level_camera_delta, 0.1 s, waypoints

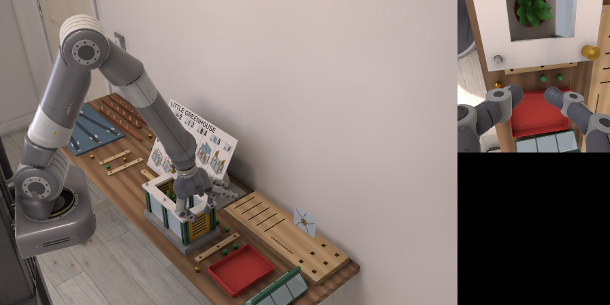R -116 1029 1166, 14 99 9, 82 -17 54, 25, tips 0 -25 176, 30 125 157, 0 23 178, -30 123 159. Camera 2026, -1 57 82, 100 2 0

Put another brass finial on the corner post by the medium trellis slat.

R493545439495477505501t500500500i500500500m500500500r500502498
